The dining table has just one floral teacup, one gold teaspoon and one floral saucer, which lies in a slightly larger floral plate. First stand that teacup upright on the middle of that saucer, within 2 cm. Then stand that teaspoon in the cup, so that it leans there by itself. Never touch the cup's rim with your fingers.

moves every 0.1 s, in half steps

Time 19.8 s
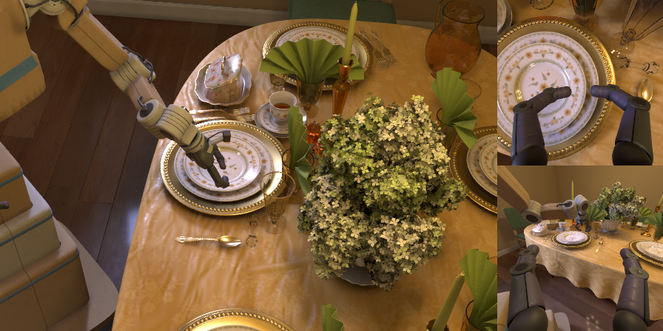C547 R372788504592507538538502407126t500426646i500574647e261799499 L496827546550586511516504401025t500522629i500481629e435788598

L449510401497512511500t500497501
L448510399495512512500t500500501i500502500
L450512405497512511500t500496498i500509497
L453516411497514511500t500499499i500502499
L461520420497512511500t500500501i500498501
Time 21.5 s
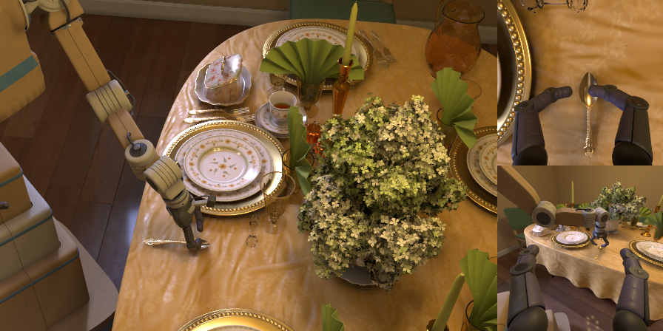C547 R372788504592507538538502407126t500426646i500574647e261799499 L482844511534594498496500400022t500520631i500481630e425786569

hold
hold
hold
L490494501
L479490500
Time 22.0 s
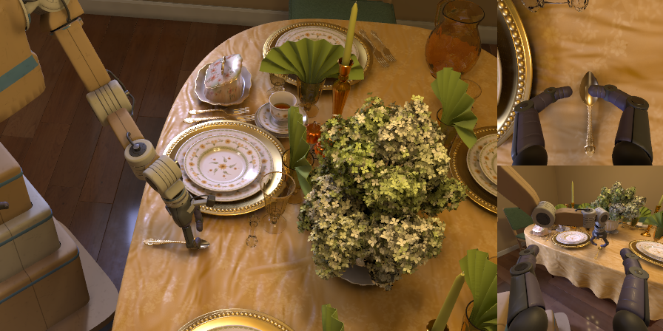C547 R372788504592507538538502407126t500426646i500574647e261799499 L481844511534594498496500400022t500520631i500481630e425786569

L462488496
L448488496
L441496494
L442504492
L458506495
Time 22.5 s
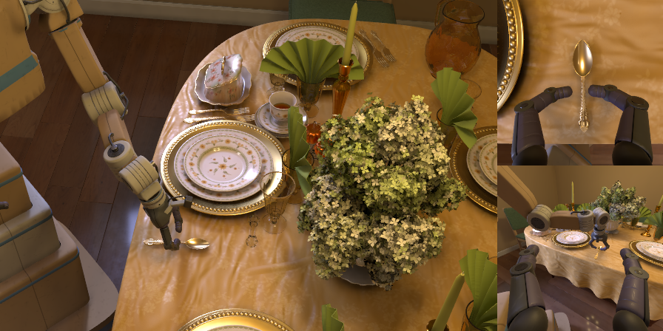C547 R372788504592507538538502408126t500426646i500574647e261799499 L468843509535594498496500400022t500520631i500481630e421790572

L472506498501502501500
L486504502
L493500501500500500500
L499496501
hold
hold
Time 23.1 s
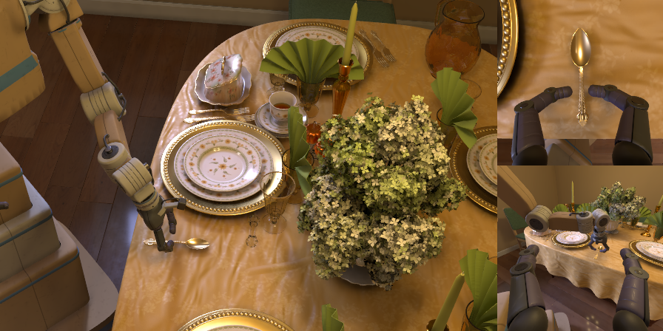C547 R372788504592507538538502407126t500426646i500574647e261799499 L466844509534594499495500400022t500520631i500481630e420790572

L499500501
L499504501500502500500
L497506500
L497506500
L499508501
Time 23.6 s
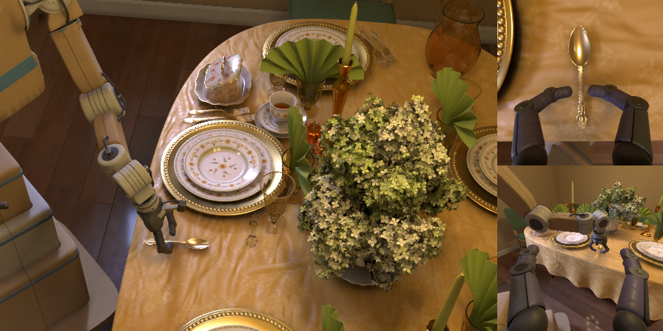C547 R372788504592507538538502407126t500426646i500574647e261799499 L465846509534594498494500400022t500520631i500481630e419791572

L499508501
L499508501
L499508501
L500508503
L500508503
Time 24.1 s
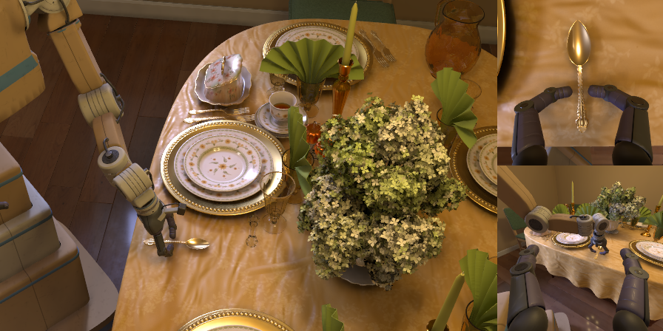C547 R372788504592507538538502407126t500426646i500574647e261799499 L465848509534594498494500400022t500519630i500481630e418791571

L500496503
hold
hold
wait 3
L499496501t500498499
L499494501t500493500i500505501
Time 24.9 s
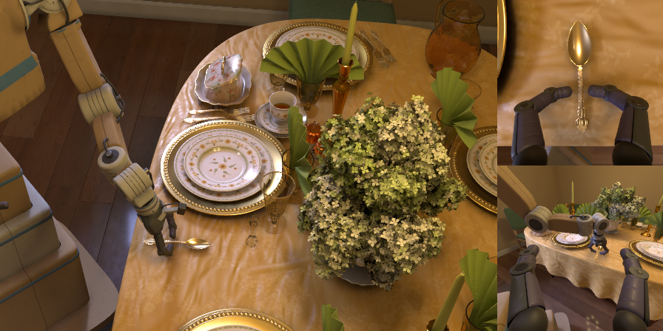C547 R372788504592507538538502407126t500426646i500574647e261799499 L465848509534594498494500400021t500519630i500481630e419791571

Lt500494500i500505500
Li500505500
Lt500498500i500505500
Lt500498500i500505500
Lt500497500i500505500
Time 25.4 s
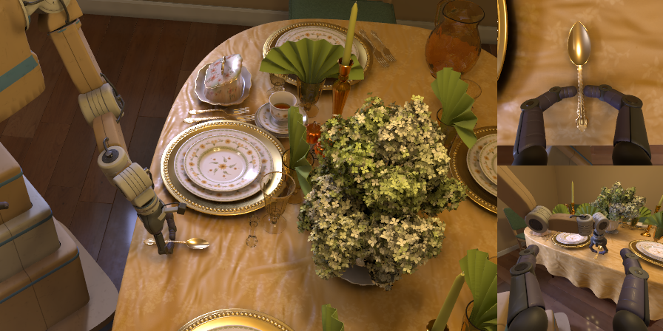C547 R372788504592507538538502407126t500426646i500574647e261799499 L465848509534594498494500400007t500513630i500489631e419791571

Lt500496500i500505500
Lt500496500i500505500
Lt500499498i500504497
L500498503t500497496i500508494
Lt500494495i500512492
Li500510494
Lt500493497i500510495
hold
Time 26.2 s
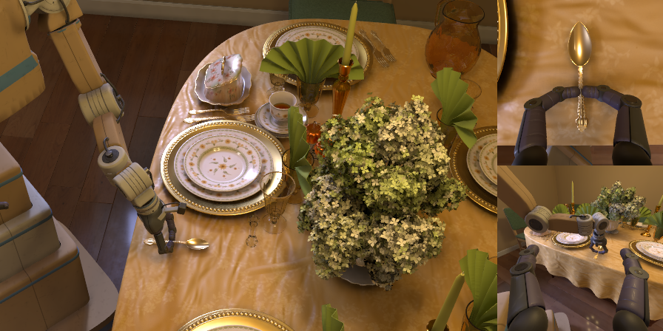C547 R372788504592507538538502407126t500426646i500574647e261799499 L465848509534594498494500400001t500510629i500492630e419791572

hold
L499490501t500493496
L499480501
L500460503i500511493
L500446503
L499446501t500496498i500507496
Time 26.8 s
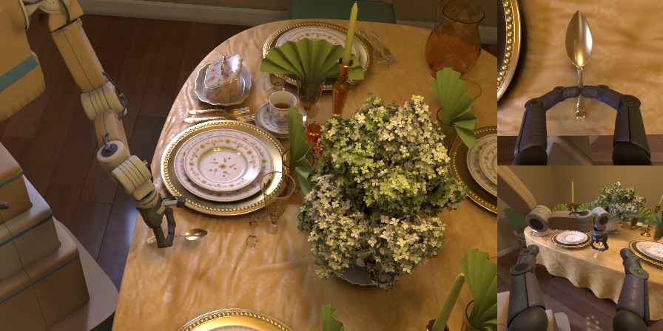C547 R372788504592507538538502408126t500426646i500574647e261799499 L465842509534594498494500400000t500509629i500493630e421790572

L499458501t500498499i500504498
L499474501
hold
Li500504498
hold
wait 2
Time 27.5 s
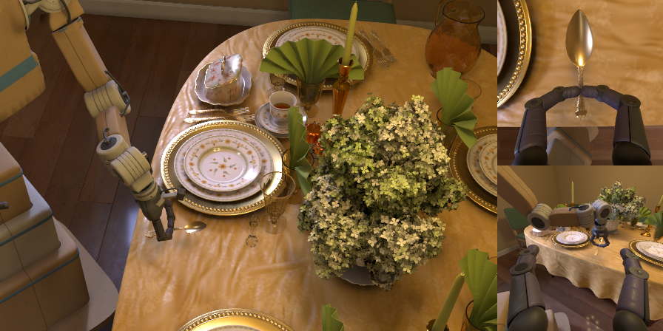C547 R372788504592507538538502407126t500426646i500574647e261799499 L465835509534594498494500400000t500509629i500493630e423789572

hold
L499498501
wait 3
L499492501497498500500
L500486503493494501500
L504478510489488499500
L506472519484482501500
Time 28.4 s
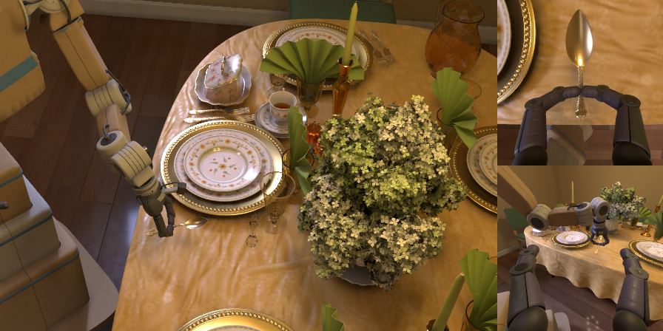C547 R372788504592507538538502408126t500426646i500574647e261799499 L466832510535594495501494400000t500509629i500493630e423790574

L509468532480476502500
L516468545476472500500
L522472558473472500500
L524474567473470500500
L526476571474470501500
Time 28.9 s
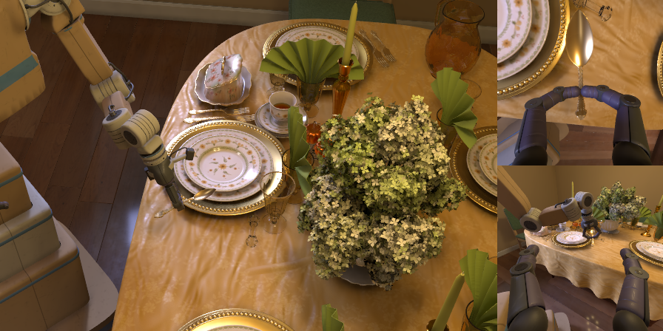C547 R372788504592507538538502408126t500426646i500574647e261799499 L470826522536592483523474406000t500509629i500493630e423794588

L524478569476470500500
L524480567476470500500
L524478567476470500500
L526478568474472501500
L524478569473472500500
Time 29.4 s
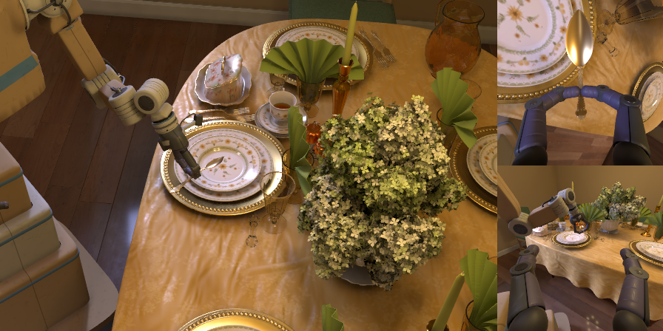C547 R372788504592507538538502408126t500426646i500574647e261799499 L478820541542586471548452427000t500509629i500493630e415799598

L524478567475470499500
L526478568476468500500e457512485
L527478570476470500500
L527478567476470500500
L533478561476470500500
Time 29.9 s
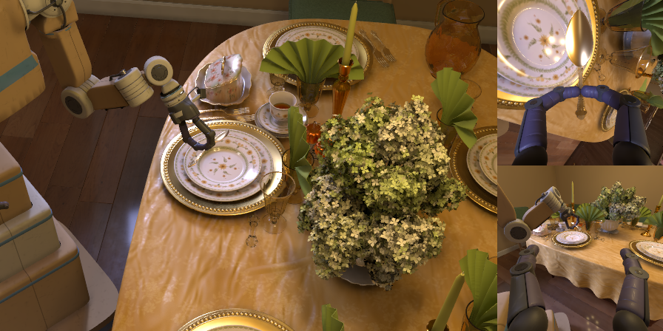C547 R372788504592507538538502407126t500426646i500574647e261799499 L485814559551578464565438456000t500509629i500493630e404801592

L538480557475470499500
L541484549476470500500
L546484542476470500500
L551484543474470501500
L551484543474470501500
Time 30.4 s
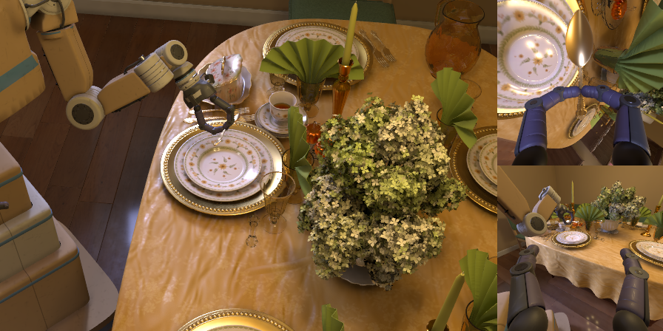C547 R372788504592507538538502407126t500426646i500574647e261799499 L498810572561569461572431491000t500509629i500493630e410796574

L550482541474470501500
L549482540476470500500
L550482541476470500500
L551482543474470501500
L550482541474470501500
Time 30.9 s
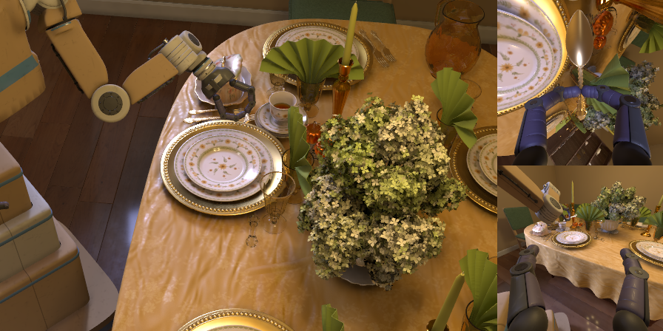C547 R372788504592507538538502407126t500426646i500574647e261799499 L512806583571560463570434527000t500509629i500493630e427781564

L550482541476470500500
L550482541476468500500
L547482541474470501500
L547482541474470501500
L547484541474470501500
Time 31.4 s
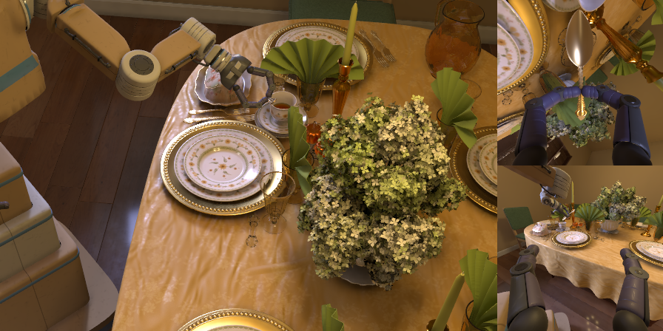C547 R372788504592507538538502407126t500426646i500574647e261799499 L526802594580552470558444559000t500509629i500493630e445757561

L547486544474470501500
L547488547474470501500
L544494549476470500500
L542498551476470500500
L537500547477474502500
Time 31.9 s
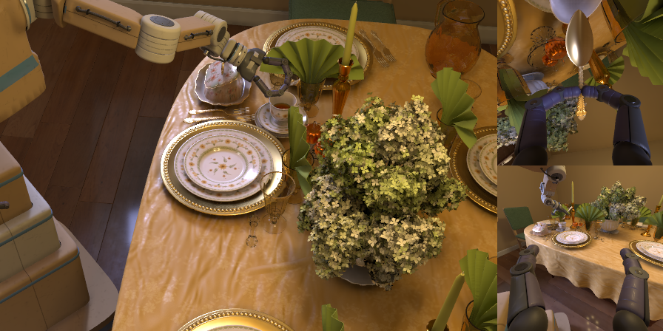C547 R372788504592507538538502407126t500426646i500574647e261799499 L538801605586547479541460582000t500509629i500493630e457739572

L530500540482478500500
L520500528487484501500
L510498518493490501500
L502496509497494500500
L499496501
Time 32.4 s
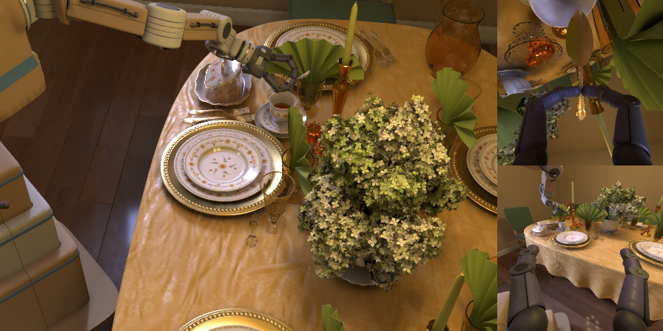C547 R372788504592507538538502407126t500426646i500574647e261799499 L543802612588545486530470590000t500509629i500493630e460735579

hold
hold
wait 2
L494494500
hold
hold
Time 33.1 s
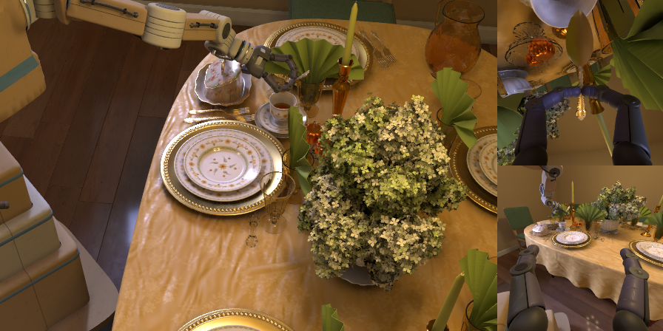C547 R372788504592507538538502407126t500426646i500574647e261799499 L543802612588545486530469590000t500509629i500493630e460735579

hold
L497504500
L496512501500500503500
L494526502
L494538502498502504500
L494546505500502506500
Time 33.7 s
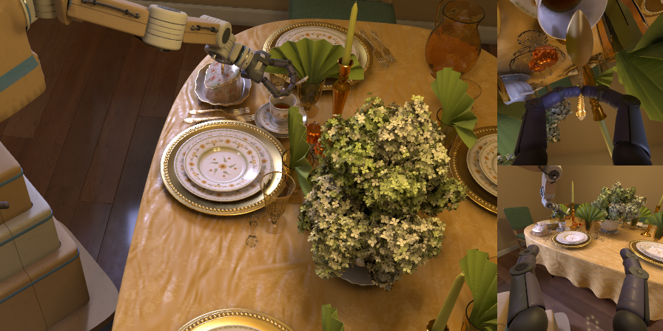C547 R372788504592507538538502407126t500426646i500574647e261799499 L542808612587547485531470590000t500509629i500493630e460738581

L494548505500500506500
L493544504498500504500
L494538502
L494526502500500503500
L494516502
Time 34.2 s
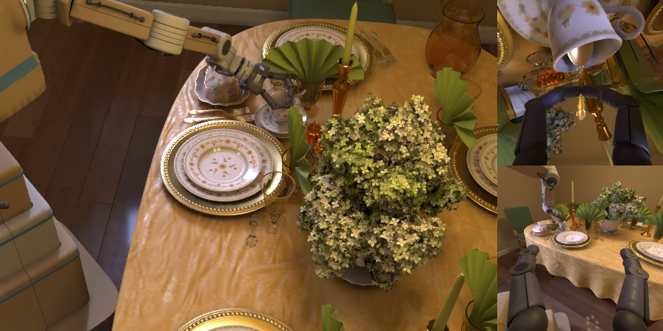C547 R372788504592507538538502407126t500426646i500574647e261799499 L542820613585550484533472590000t500509629i500493630e460744585

L496508501
L496504501
L497500500
hold
hold
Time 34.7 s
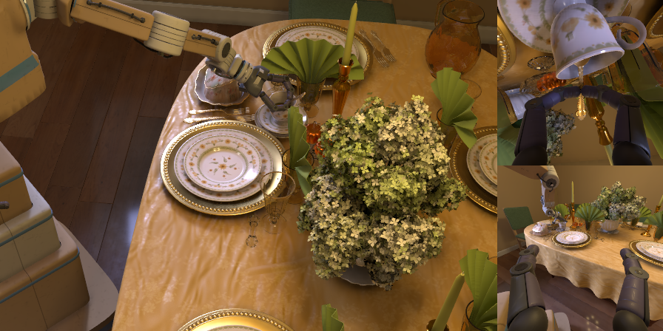C547 R372788504592507538538502407126t500426646i500574647e261799499 L541822613585550484533472590000t500509629i500493630e460745586

hold
Lt500499499i500502499
Lt500500501i500501500
Lt500502500i500498500
Lt500504500i500495500
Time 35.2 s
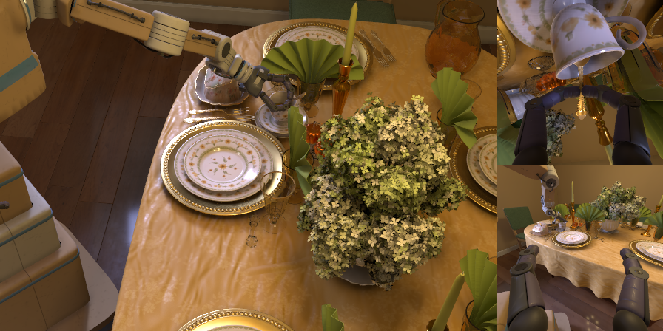C547 R372788504592507538538502407126t500426646i500574647e261799499 L541822613585550485533472590001t500510630i500493630e460745586

Lt500511500i500487500
Li500487500
Li500491500
Lt500502500
Li500499501
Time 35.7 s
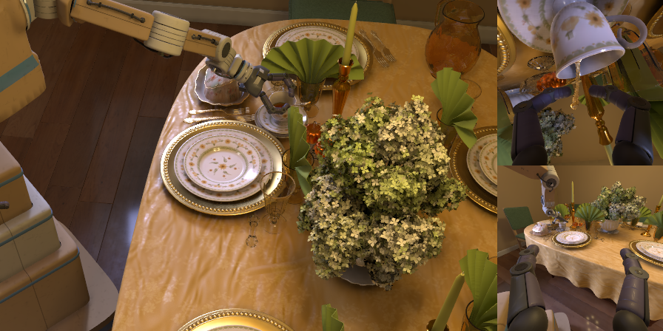C547 R372788504592507538538502407126t500426646i500574647e261799499 L541822613585550485533472590024t500521630i500480630e460745586

hold
L494494500
L490490501
L484484503
L476476506e496496480
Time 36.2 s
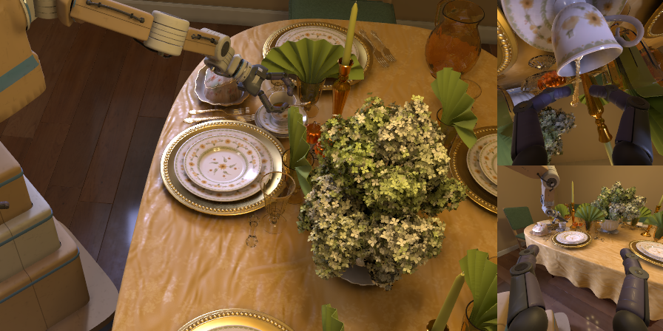C547 R372788504592507538538502407126t500426646i500574647e261799499 L540820614585550485533472590025t500521630i500479631e460744585

L464468505
L454462503
L448458501t500511500i500489500
L442456495t500515506i500483508
L434458486t500514507
